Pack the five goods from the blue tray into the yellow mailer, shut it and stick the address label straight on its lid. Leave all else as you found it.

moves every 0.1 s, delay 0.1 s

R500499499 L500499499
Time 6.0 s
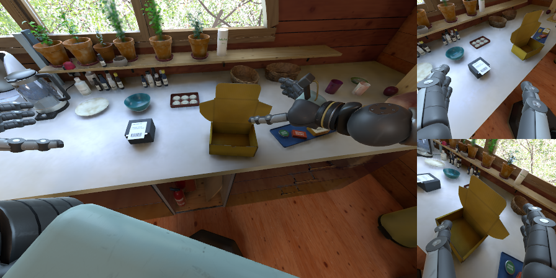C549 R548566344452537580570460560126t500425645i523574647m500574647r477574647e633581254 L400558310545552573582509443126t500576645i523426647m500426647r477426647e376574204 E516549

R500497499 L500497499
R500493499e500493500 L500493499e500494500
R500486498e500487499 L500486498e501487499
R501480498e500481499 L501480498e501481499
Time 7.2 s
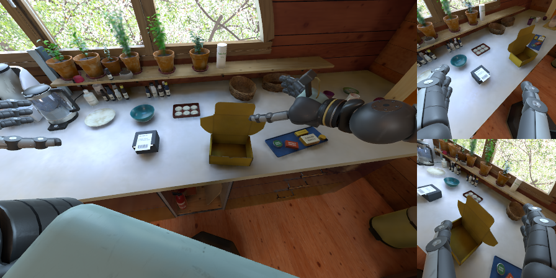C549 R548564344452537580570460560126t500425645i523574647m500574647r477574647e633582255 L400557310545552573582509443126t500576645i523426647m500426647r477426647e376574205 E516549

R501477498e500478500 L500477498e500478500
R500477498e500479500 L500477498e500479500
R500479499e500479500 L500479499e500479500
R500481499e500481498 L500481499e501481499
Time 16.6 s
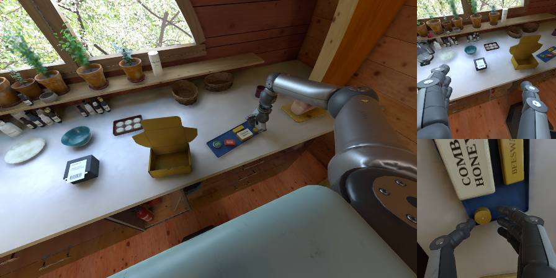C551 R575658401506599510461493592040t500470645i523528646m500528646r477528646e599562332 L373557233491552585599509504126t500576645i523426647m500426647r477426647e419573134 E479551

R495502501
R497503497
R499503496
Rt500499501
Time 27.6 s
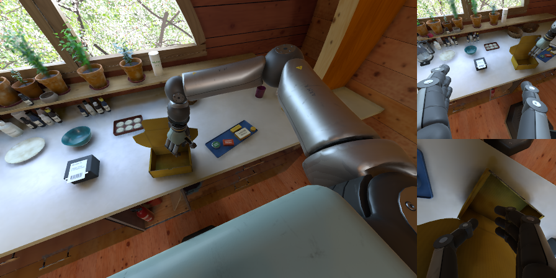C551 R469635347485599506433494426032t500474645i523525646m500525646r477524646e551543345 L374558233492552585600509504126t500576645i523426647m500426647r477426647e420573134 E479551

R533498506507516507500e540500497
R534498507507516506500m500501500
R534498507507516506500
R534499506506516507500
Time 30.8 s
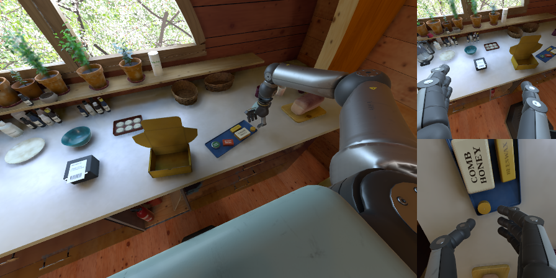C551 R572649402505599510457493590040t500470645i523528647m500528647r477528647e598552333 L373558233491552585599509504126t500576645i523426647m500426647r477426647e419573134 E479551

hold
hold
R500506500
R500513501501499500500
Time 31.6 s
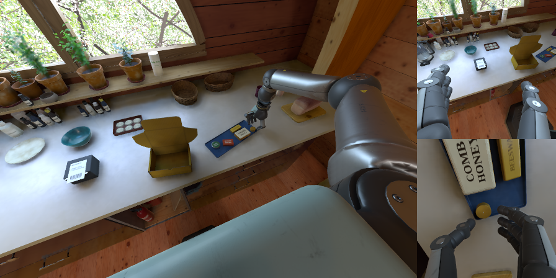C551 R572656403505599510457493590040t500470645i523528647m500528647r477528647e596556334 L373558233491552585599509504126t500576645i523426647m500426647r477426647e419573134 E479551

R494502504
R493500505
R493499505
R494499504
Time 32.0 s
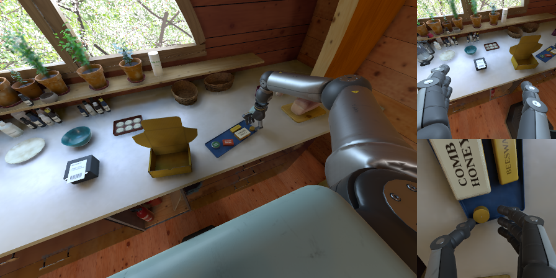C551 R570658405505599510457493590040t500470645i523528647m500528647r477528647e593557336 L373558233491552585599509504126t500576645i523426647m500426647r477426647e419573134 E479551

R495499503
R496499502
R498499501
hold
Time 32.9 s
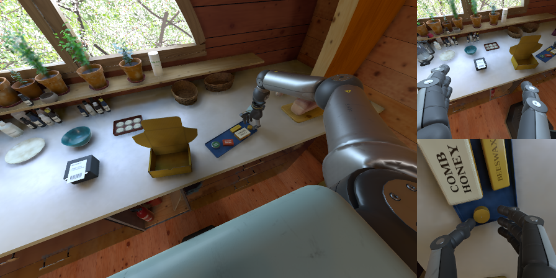C551 R567658406505599510456493590040t500470645i523528647m500528647r477528647e590557337 L373558233491552585599509505126t500576645i523426647m500426647r477426647e419573134 E479551

R501505496498496501500
R501503497
hold
R500499499
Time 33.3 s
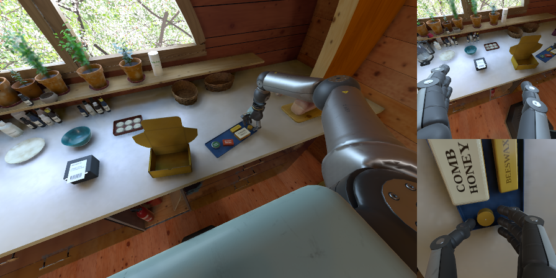C551 R568660405503600506451496587040t500470645i523528647m500528647r477528647e589558337 L373558233491552585599509505126t500576645i523426647m500426647r477426647e419573134 E479551

Rt500504500i500497500m500497500r500497500
Rt500507500i500493500m500493500r500493500
Rt500510500i500490500m500490500r500490500
Rt500502500i500499500m500499500r500499500
Rt500506498i500498499m500498499r500498499
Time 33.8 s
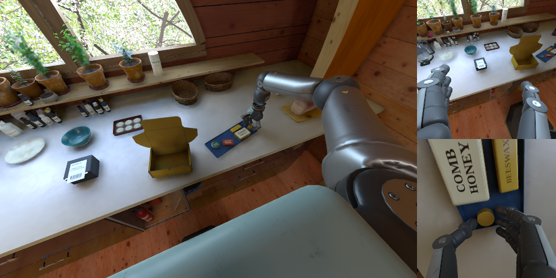C551 R568660405503600506451496587030t500475645i523523647m500523647r477523647e589558337 L373558233491552585599509505126t500576645i523426647m500426647r477426647e419573134 E479551

Rt500508498i500497499m500496499r500497499
R500496499
R500489499t500504499i500497500m500496500r500497500
R500478499t500501500i500499500
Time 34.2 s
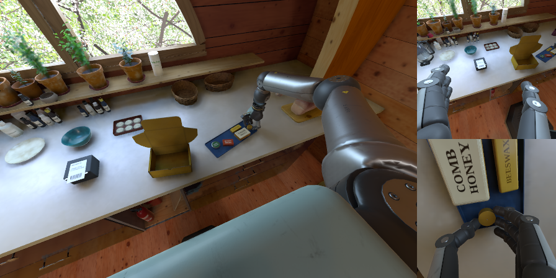C551 R567659405503600506451496587023t500481644i523520646m500522646r477520646e589558337 L373558233491552585599509504126t500576645i523426647m500426647r477426647e419573134 E479551

R499466498500499499500t500502500m500495499e505482498
R494465492502496499500t500503499e513480495
R484471483506491498500i500498500e523484489
R478481477509487498500t500505499m500495499r500499500e526490485
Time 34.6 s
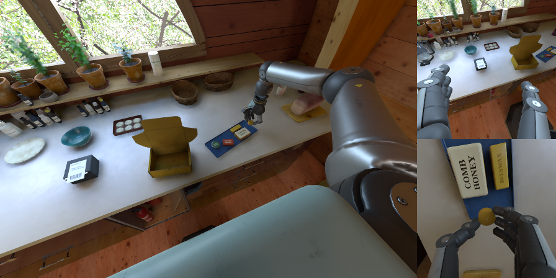C551 R566647404503600508449495586024t500480645i523520646m500522647r477519646e593551335 L373557233491552585599509505126t500576645i523426647m500426647r477426647e419573134 E479551

R476489476510485498500
R475493475510485498500i500498500
R474494475510485498500m500494499r500499500
R475495475510485497500i500497499m500493498r500498500
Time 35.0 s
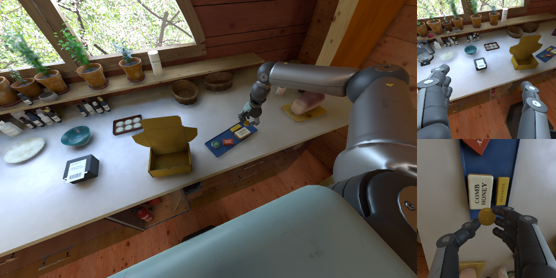C551 R556641394503597523432485572023t500481645i523519646m500522647r477518646e603548330 L373557233491552585599509505126t500576645i523426647m500426647r477426647e418573134 E479551

R476495476510485498500t500505498
R476495476509485498500
R476495475509485498500
R475495476509484498500e502499499
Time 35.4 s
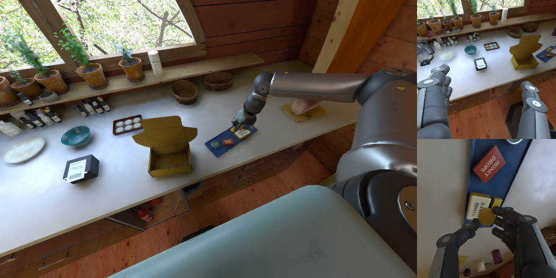C551 R545639384500592538417479551023t500481645i523519646m500521647r477516646e607549327 L373557233491552585599509504126t500576645i523426647m500426647r477426647e418573134 E479551

R474496476509484498500e499498502
R473496476508484497500
R473497477507484497500
R471496479505483497500
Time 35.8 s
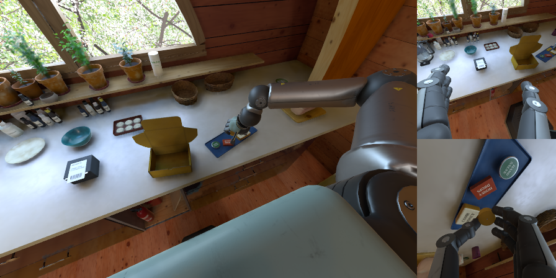C551 R533638374493587549406477527023t500481644i523518646m500521647r477516646e606549328 L373558233491552585599509505126t500576645i523426647m500426647r477426647e419573134 E479551

R470497479504483497500
R469497480503482496500
R468498482501482496500e479494514
R467498484499483496500e475492515
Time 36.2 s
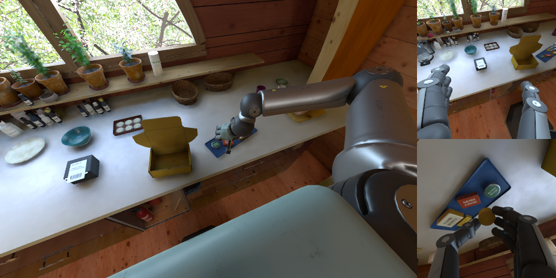C551 R520636365484584552402482500023t500481644i523518646m500521647r477516646e601550332 L373558233491552585599509505126t500576645i523426647m500426647r477426647e419573134 E479551

R467498486498483495500e473495515
R468499486496483494500
R468500488495484494500
R468500490494484494500
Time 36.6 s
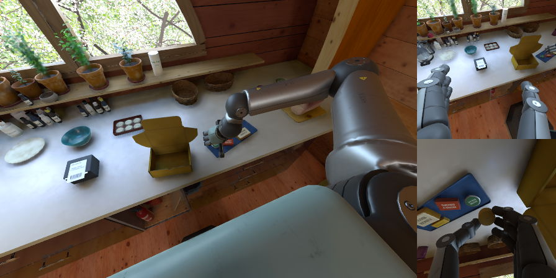C551 R505636359478587544404489475023t500481644i523518646m500521647r477516646e589547338 L373557233491552585599509505126t500576645i523426647m500426647r477426647e419573134 E479551

R468500490493485493500
R468500491493485493500
R468500492493485493500
R468500492493485493500e461492506
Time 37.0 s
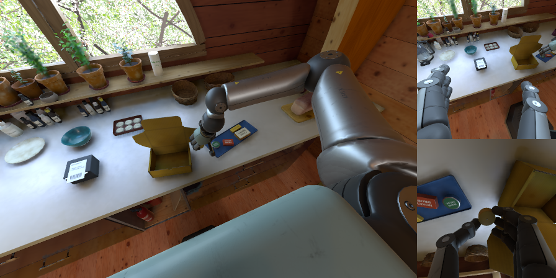C551 R490637354479593530411495454023t500481644i523518646m500521647r477516646e574545343 L373557233491552585599509505126t500576645i523426647m500426647r477426647e419573134 E479551

R468500492493485493500
R468500492493485493500
R468500492493485493500
R469501492493485493500
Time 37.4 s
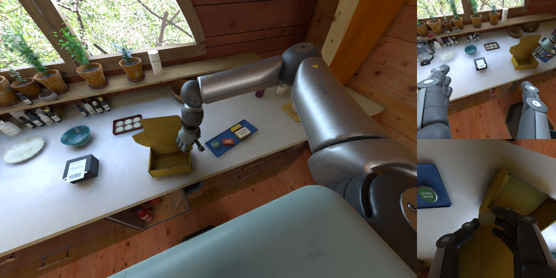C551 R476636351484597516424498435023t500481644i523518646m500521647r477516646e556542345 L373556233491552585599509505126t500576645i523426647m500426647r477426647e419572134 E479551

R470501492493486494500
R475501493494488495500
R483501495496492496500
R491500497498495498500
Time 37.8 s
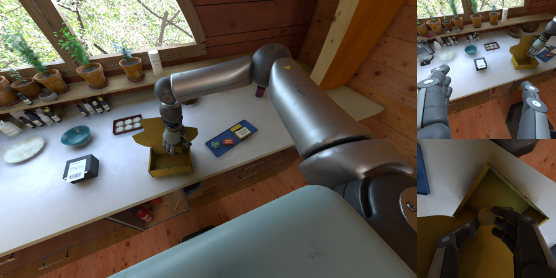C551 R463637348492600503439497421023t500481644i523518646m500521647r477516646e538542343 L373557233491552585599509505126t500576645i523426647m500426647r477426647e419572134 E479551

hold
hold
hold
hold
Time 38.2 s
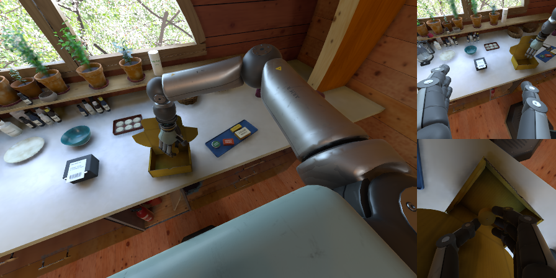C551 R461637347494600501443497418023t500481644i523518646m500521647r477516646e534542342 L374557233491552585599509505126t500576645i523426647m500426647r477426647e419572134 E479551

R501507499
R502516499
R503529499
R502538500
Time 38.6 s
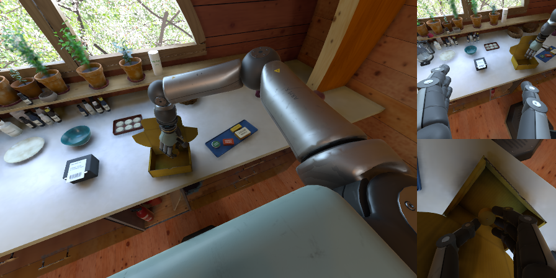C551 R461641347494600500442497418023t500481644i523518646m500521647r477516646e534544343 L374557233492552585600509505126t500576645i523426647m500426647r477426647e419572134 E479551

R502537499
R501529499
R501520499t500505499i500498500m500493498
R502512499t500504499i500499500m500494498
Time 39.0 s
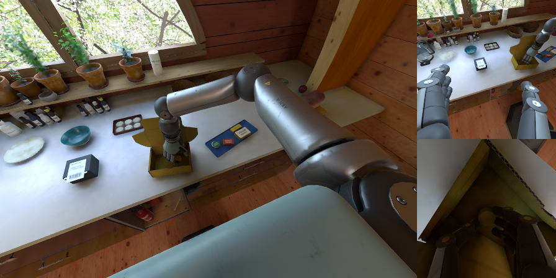C551 R461656347494600501442497418023t500481644i523518646m500521647r477516646e532554342 L374557233492552585599509504126t500576645i523426647m500426647r477426647e419572134 E479551

R501505500500500500500t500501500m500498500
Rt500500499i500501500m500501500
Rt500499500r500501500
Ri500502500m500501500r500502500
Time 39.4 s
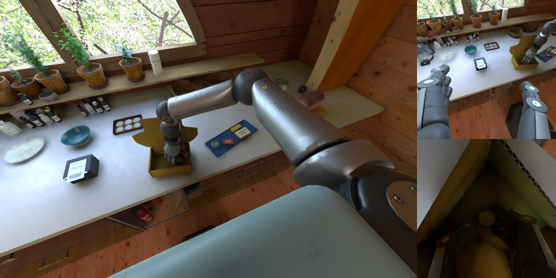C551 R461659347494600500442497418024t500480645i523519646m500522647r477516646e531556342 L374557233491552585599509505126t500576645i523426647m500426647r477426647e419572135 E479551

Rt500498500m500501500
Rt500496500i500504500m500504500r500504500
Rt500491500i500508500m500508500r500508500
Rt500488501i500510500r500509501
Rt500487501i500510500m500503500r500508501
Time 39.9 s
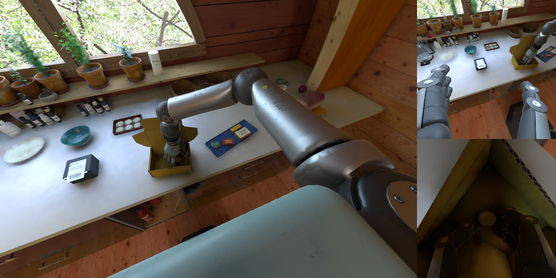C551 R461659347494600500442497418029t500478644i523522646m500525647r477520646e531556342 L374557233492552585599509504126t500576645i523426647m500426647r477426647e419572134 E479551

Rt500489501i500508500
Rt500491501i500501500
R502499500t500493501i500497501
R502493500i500496500
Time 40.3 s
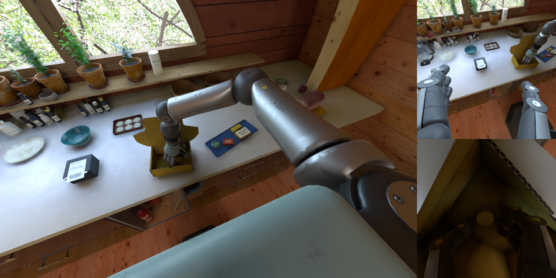C551 R461659347494600501442497418042t500469644i523532646m500529647r477527647e531556342 L374557233492552585599509504126t500576645i523426647m500426647r477426647e419572134 E479551

R502484499t500497501
R501470499t500503500i500499500e503479502
R502458499t500501500i500504500m500504500r500505500
R504451499501499500500t500498500i500508500m500507500r500508500
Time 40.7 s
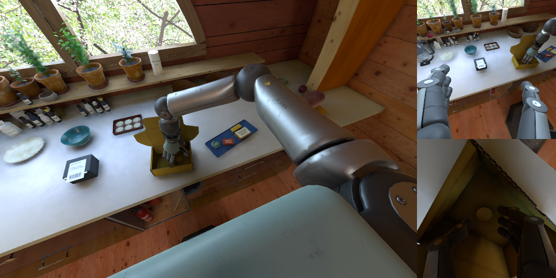C551 R461653346494600500443497418046t500464645i523528646m500529647r477528647e533551342 L374557233492552585600509504126t500576645i523426647m500426647r477426647e419572134 E479551

R510454499502497501500t500494500i500510500m500510500r500511500e514466500
R524467498506494502500e525464500
R538483496510490502500
R545492496511488503500
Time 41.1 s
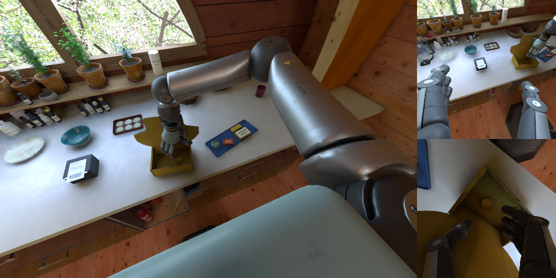C551 R466634346492600505447500415057t500462645i523537647m500537647r477537647e540536343 L374557233492552585600509504126t500576645i523426647m500426647r477426647e419572134 E479551

R546497498511487503500
R546502505508486502500
R546507512504484500500
R544511520500483499500
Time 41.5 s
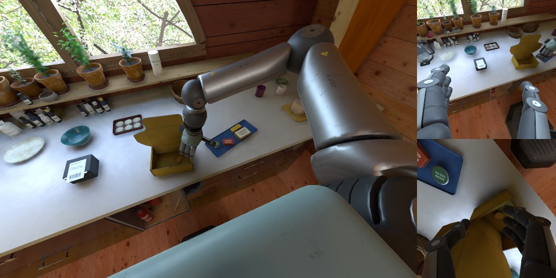C551 R485633347486597518464512408061t500460645i523538646m500539647r477539647e561534343 L373556233492552585599509504126t500576645i523426647m500426647r477426647e419572134 E479551

R541515525497484498500
R537518528495485497500
R533519529493484496500
R528518529492485495500
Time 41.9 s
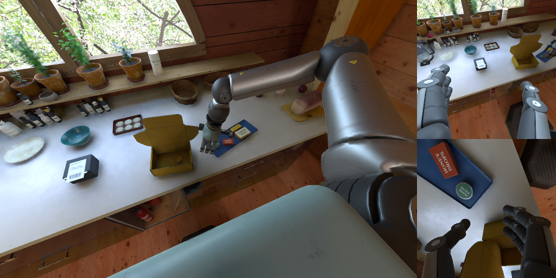C551 R502639357485598511488509401061t500460645i523538646m500539647r477539647e580538340 L373556233492552585599509504126t500576645i523426647m500426647r477426647e418572134 E479551

R524516527492488495500
R518513520494491496500
R511508513497494498500
R506503506499497499500
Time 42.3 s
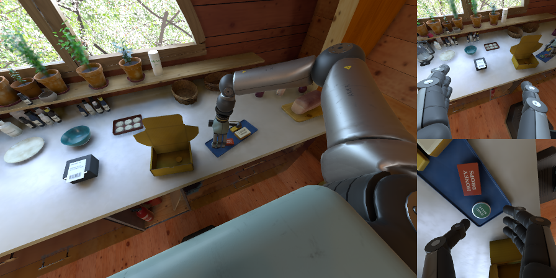C551 R513646368491600497507498400061t500460645i523538646m500539647r477539647e579541341 L373556233492552585599509504126t500576645i523426647m500426647r477426647e419572134 E479551

hold
hold
hold
R499508501
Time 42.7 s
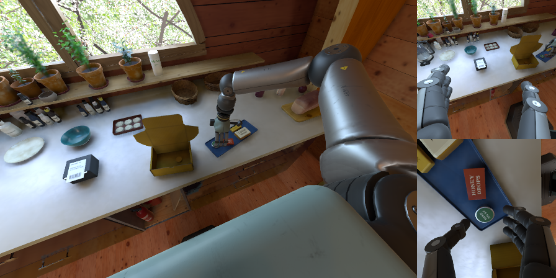C551 R515647369492600496509497400061t500460645i523538646m500539647r477539647e578541341 L373556233491552585599509505126t500576645i523426647m500426647r477426647e419572134 E479551

R499516501
R499520501
R499519501
R500516500500500500500
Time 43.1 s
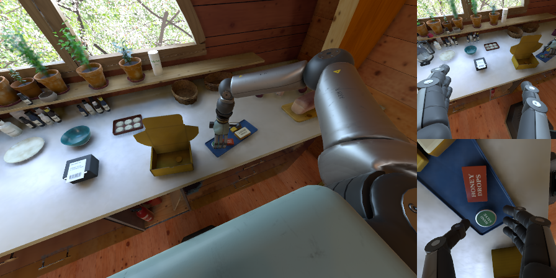C551 R514653370492600496509497400061t500460645i523538646m500539647r477539647e576545342 L373556233491552585599509505126t500576645i523426647m500426647r477426647e419572134 E479551

R501512499
R501507499
hold
Rt500499500
